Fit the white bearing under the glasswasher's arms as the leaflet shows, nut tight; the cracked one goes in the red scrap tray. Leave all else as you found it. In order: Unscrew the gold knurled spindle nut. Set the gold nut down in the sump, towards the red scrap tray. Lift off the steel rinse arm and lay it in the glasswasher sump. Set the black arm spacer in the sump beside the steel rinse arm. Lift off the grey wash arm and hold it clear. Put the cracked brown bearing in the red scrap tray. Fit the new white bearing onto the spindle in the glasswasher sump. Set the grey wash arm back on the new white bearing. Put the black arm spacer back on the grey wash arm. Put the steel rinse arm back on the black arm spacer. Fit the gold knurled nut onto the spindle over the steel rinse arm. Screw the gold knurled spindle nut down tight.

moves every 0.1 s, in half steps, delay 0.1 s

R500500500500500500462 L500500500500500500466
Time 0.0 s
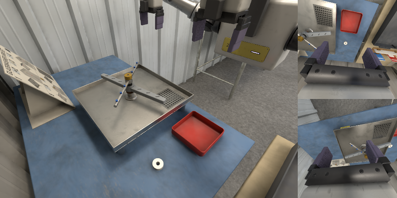C541 R505552438500600500563500423094e510522519 L545543350500600500563500423094e621511323

R496504494500506500500 L500504500502496500500
R492508482500516500500 L500508498506488500500
R485514468500524500500 L498516496512478500500
R483520458500532500500 L498520496516472502500
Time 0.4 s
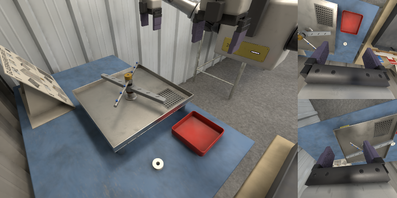C541 R504554436500600500557500418076e509521517 L545544350500600503568502427091e621511323

R479522456500538500500 L498522496516468502500
R479522454500540500500 L498522496518466500500
R477522455500538500500 L498524496518466500500
R477524453500538500500e493488456 L498524496518466500500
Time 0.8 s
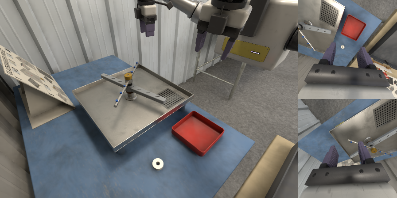C541 R499559425500600501530501405056e506519506 L544549349497599517585511448060e623516318

R479522454498538500500e495488456 L496522496518468502500
R479522454498540502500 L496522496518466502500
R479522454500540502500 L496524494516466502500e518514486
R479522452500538500500 L496522496516468502500e518512486
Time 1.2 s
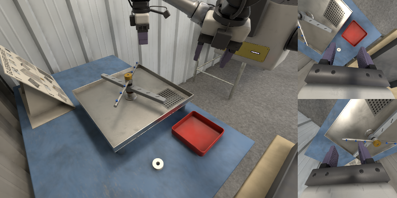C541 R494564416500600500501500400056e505517497 L543554348491596527595517473060e626520315

R479522452500538500500 L496522496518468502500e520516484
R477522455500538500500 L496522494518466500500e520518484
R477522455498540500500 L498524494518466500500e520518484
R479524454498540500500 L496522494518466502500
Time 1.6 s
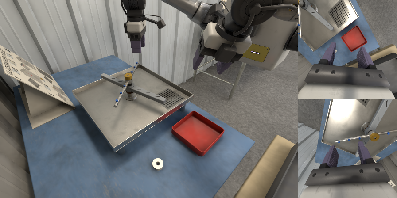C541 R489568406501600500473500404056e504517486 L543559347483592536598519499060e630523312

R479522454500538502500 L496522494518466502500
R479522454500538502500 L496522494518468500500
R479522452500538500500 L496522494518468500500
R477524455500538500500 L496522494518466502500
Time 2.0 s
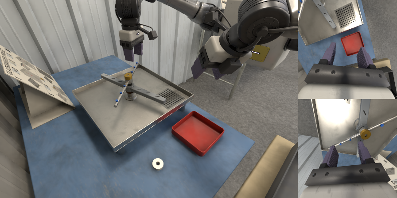C541 R485573396500600500447501415056e504519475 L542564346473586543595518525060e634527309

R479522454500538500500e505508448 L496522494516466502500
R479522454498538500500e507506448 L496522492516466502500
R483518462498532502500 L494522492518468502500
R487514472500524502500 L496522492518468500500e522508491
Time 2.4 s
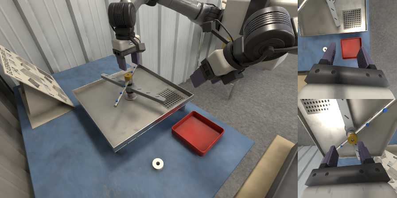C541 R481578387500600500426500433056e505521464 L541568344461580545586514550060e639531306

R492508484500514500500 L496522494518466500500e520504494
L496520494518466502500e520504494
L496522492516468502500
R500500500 L496520492516470500500
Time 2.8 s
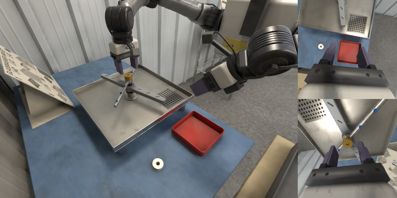C541 R479579385500600500422500438056e505521462 L540573343450574544571506570060e642532305

L496516494514474502500
L498514494510478502500
L498508496506486500500
hold
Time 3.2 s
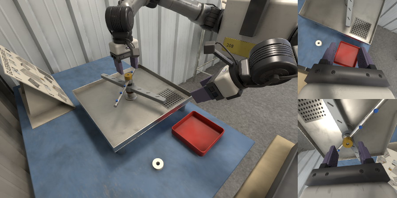C541 R480579384500600500422500437056e505521461 L539576341443571541559500581060e645532304

hold
R500500500500502500486
R500506500500508500500
R500510500500514500500
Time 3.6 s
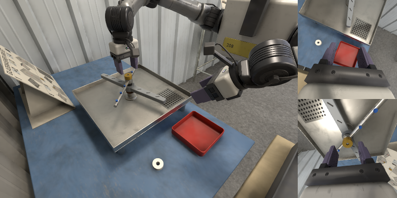C541 R479579384500600500421500438056e505521462 L539576341443571541558500581060e644532304

R500514500500518500500
R500514500500520500500
R500516500500520500500
R500516498500520502500
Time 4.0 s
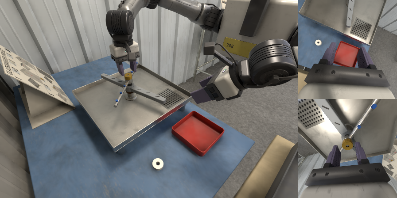C541 R479582384500600500414500450042e505522461 L539576341443571541559500581060e644532304

R500516498500520502500
R500514500500520500500
R500514502500520500500
R498514500500520500500
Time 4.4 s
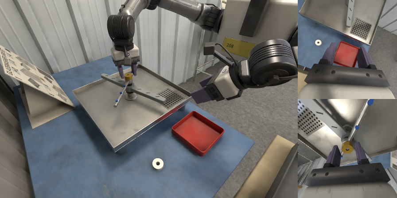C541 R479585384500600500407500464042e505523461 L539576341443571541559500581060e644532304

R498512500500518500500
R500510500500518500500
R500506500500528500500e504492494
R500504500500538500500
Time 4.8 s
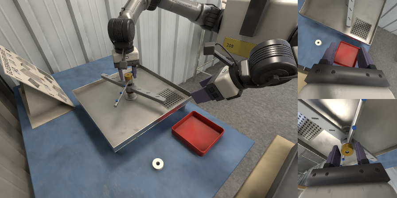C541 R479588384500600500403500477042e504524460 L539576341443571541559500581060e644532304

R500500500500528500500
hold
R500498500500502500500
R500498500500500500474
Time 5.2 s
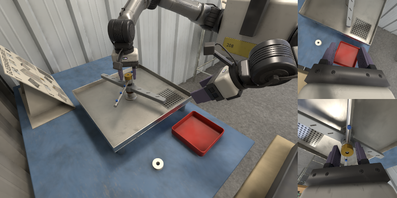C541 R479588384500600500400500493042e505522460 L539576342443571541559500581060e644532304

hold
hold
hold
hold
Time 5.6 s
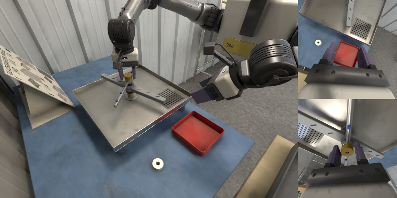C541 R479588384500600500400500493035e505522460 L539576341443571541559500581060e644532304

hold
R500502500500494500500
R500502500500454500500
R500500500500410500500e492516504
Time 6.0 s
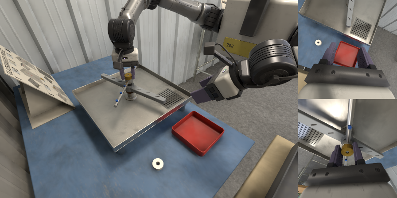C541 R479588384500600500402500480030e505523460 L539576341443571541559500581060e644532304

R500500500500390500500
R500500500500386500500e492518506
R498500500500384500500 L500500500
R498500500500384500500e494514504
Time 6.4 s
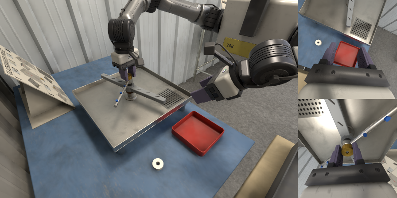C541 R479588384500600500448500415029e503527461 L539576342443571541559500581060e644532304

R498500500500384500500
R498500500500386500500
R498500500500386500500e494516504
R498500500500386500500
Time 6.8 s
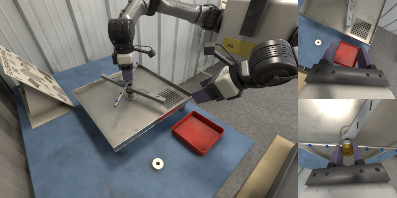C541 R479587384500600500529500404029e502530462 L539576341443571541559500581060e644532304

R498500500500386500500
R498500500500386500500e496512502
R498500500500386500500
R498500500500386500500
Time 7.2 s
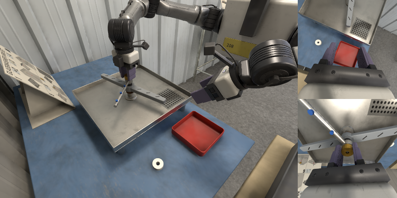C541 R479587384500600500585500448029e501533463 L539576341443571541559500581060e644532304

R498500500500384500500e496512500
R498500500500384502500
R500500498500386500500
R500500500500386500500e498508500
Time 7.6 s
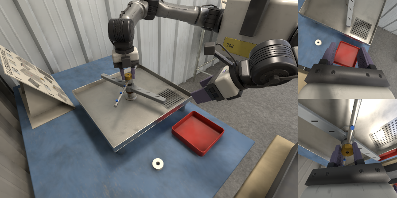C541 R479587384500600500593500538029e500537464 L539576341443571541559500581060e644532304

R500500500500384500500
R500500500500384500500
R500500500500386500500e498508500
R500500500500386500500
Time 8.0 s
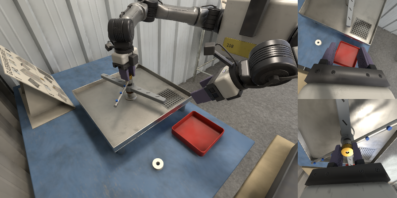C541 R479587384500600500543500590029e499538464 L539576341443571541559500581060e644532304

R500500500500386500500
R500500500500386500500e498508500
R500500500500386500500
R500500500500392500500
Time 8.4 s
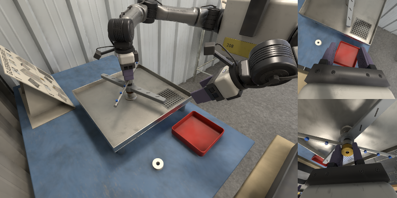C541 R479587384500600500453500588029e499540464 L539576341443571541559500581060e644532304

R500500500500430500500
hold
hold
hold
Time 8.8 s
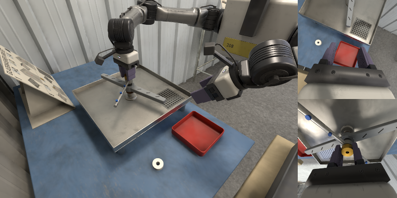C541 R479587384500600500428500570029e499542464 L539576341443571541559500581060e644532304

R500500500500500500510
R500500500500500500508
hold
hold
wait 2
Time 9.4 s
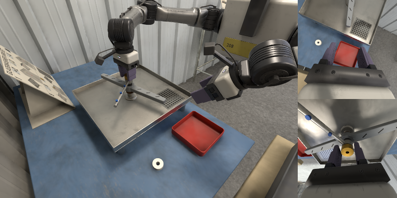C541 R479587384500600500428500570037e499542464 L539576341443571541559500581060e644532304

R500500500500526500500e502490500
R500500500500570500500
R500500500500602500500
R500502500500612500500e502490498
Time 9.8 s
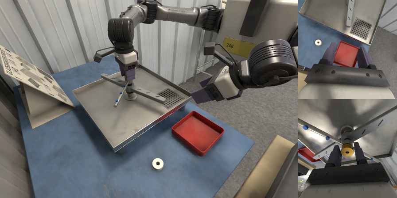C541 R479587384500600500455500589037e499540464 L539576341443571541559500581060e644532304

R500500500500614500500
R500498500500614502500
R500500500500614500500e502490496
R500500500500614500500
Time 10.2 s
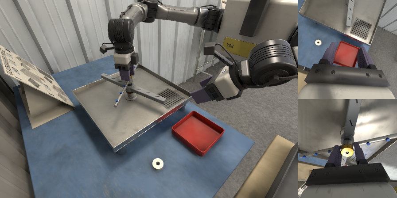C541 R479587384499600500535500594037e499539464 L539576341443571541559500581060e644532304

R500500500500614500500e504486498
R500500500500614500500
R500498500500614500500
R500500498500614500500e504486498
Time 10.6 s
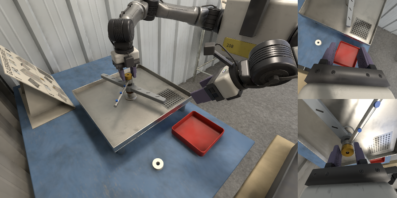C541 R479587384500600500593500536037e500536463 L539576341443571541559500581060e644532304

R500500498500614500500
R500500500500614500500
R500500502500614500500e504486500
R500500502500616500500
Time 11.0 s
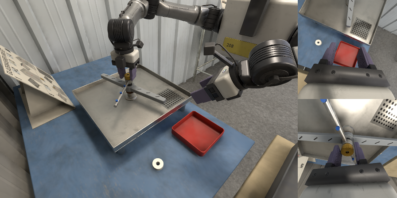C541 R479588384500600501584500446037e501533463 L539576341443571541559500581060e644532304

R500498500500614502500
R500500500500614500500e506484496
R500500500498614500500
R500500500498614500500
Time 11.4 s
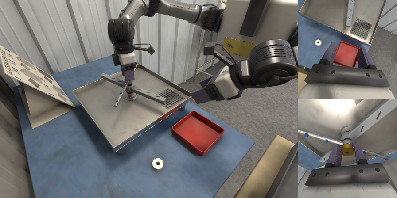C541 R479587384500600500527500404037e501531462 L539576341443571541559500581060e644532304

R500500500500614500500e508482494
R500500498500614500500
R500498498500616500500
R500498500500614500500e508480494
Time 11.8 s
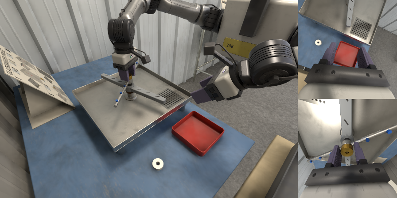C541 R479587384500600500438500422037e503527461 L539576341443571541559500581060e645532304

R500500502500614500500
R500500500500614500500e510480492
R500502500500590500500
R500500500500546500500
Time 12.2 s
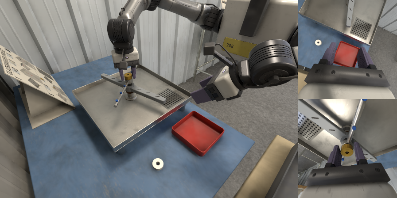C541 R479587384500600500401500488037e505523460 L539576341443571541559500581060e644532304

hold
hold
R500500500500498500479
hold
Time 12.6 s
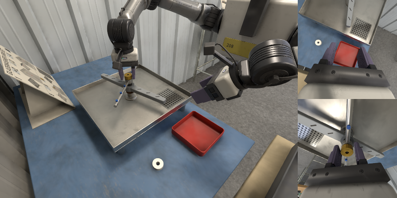C541 R479587384500600500400500493037e505523460 L539576341443571541559500581060e644532304

hold
hold
hold
hold
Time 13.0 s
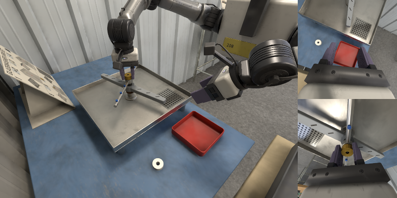C541 R479588384500600500400500493029e505523460 L539576341443571541559500581060e644532304

R500500500500476502500
R500500500500430502500e496508504
R500500500500398500500
R500498500500388500500
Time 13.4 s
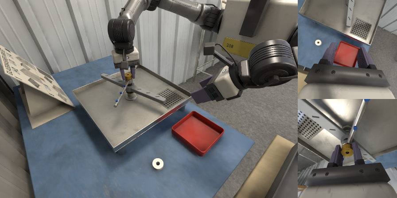C541 R479587384500600500408500461029e505524460 L539576342443571541559500581060e644532304

R500500500500386500500e492516506
R500500500500386500500
R500500500500386500500e494512504
R500500500500386500500
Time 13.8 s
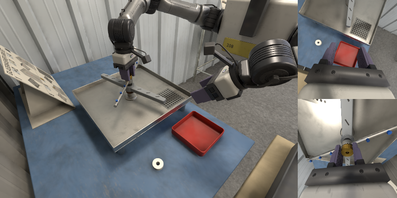C541 R479587384500600500467500406029e503528462 L539576341443571541559500581060e645532304

R498500500500386500500
R500500500500384500500e494514502
R498500500500384500500
R500500500500386500500
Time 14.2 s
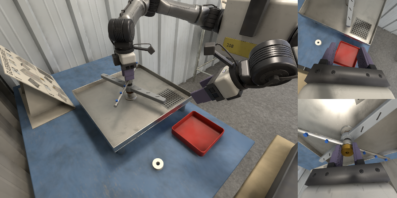C541 R479587384500600500548500412029e501531463 L539576341443571541559500581060e644532304

R498500500500386500500e496512502
R498500500502386500500
R500500500500386500500
R500498500500386500500e496514500
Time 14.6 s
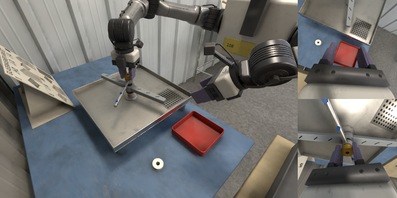C541 R479587384500600500597500477029e500534463 L539576342443571541559500581060e644532304

R500500500502386500500
R500500500500386500500e498506498
R500500500500386500500
R500500500500384500500
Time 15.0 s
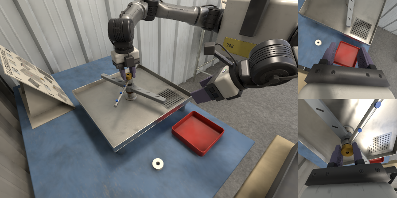C541 R479587384500600500583500556029e500537464 L539576341443571541559500581060e644532304

R500500500500384500500e498510500
R500500500500386502500
R500500500500386502500
R500500500500386500500e498508498
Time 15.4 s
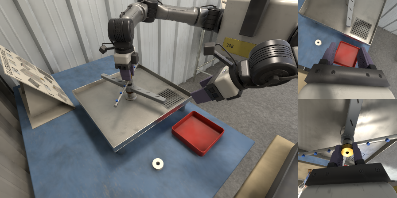C541 R479587384500600500503500600029e499540464 L539576341443571541559500581060e644532304

R500500500500386500500
R500500500500386500500e500502502
R500500500500410500500
R500500500500454500500
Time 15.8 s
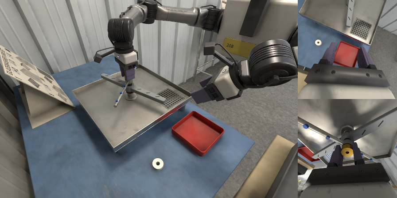C541 R479587384500600500432500574029e499541464 L539576341443571541559500581060e644532304

hold
hold
R498500500500500500510
R498500500500500500508
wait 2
